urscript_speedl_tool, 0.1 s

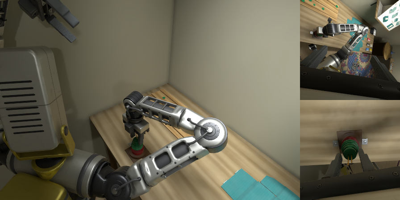R -57 648 515, 0 100 0, 70 0 -71, 42. L -203 173 486, 68 70 -19, 42 -59 -69, 110. Base. Camera 754, 0 64 77, 100 0 0

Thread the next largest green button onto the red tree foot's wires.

speedl(in_tool([0.000, 0.000, 0.000, 0.00, 0.00, 0.00]), a=5) # right
rq_move(146) # right
speedl(in_tool([0.000, 0.000, 0.000, 0.00, 0.00, 0.00]), a=5) # left
rq_move(0) # left
set_base([0.000, 0.000, 0.00])
